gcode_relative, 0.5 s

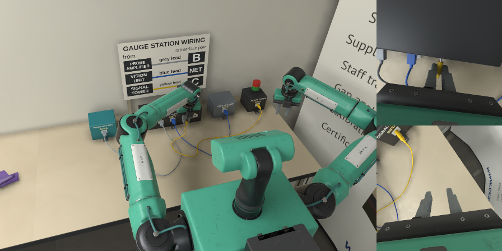R 573 -449 1016, 14 -7 -99, -48 -88 0, 32. L 741 -44 914, 20 0 -98, -1 -100 0, 11. Base. Camera -353 315 1927, 70 -24 -67, -29 -96 3

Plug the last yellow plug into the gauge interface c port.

T2 G91 G1 X7.0 Y-1.7 Z-1.3 A0.0 B0.0 C0.0 S0.1
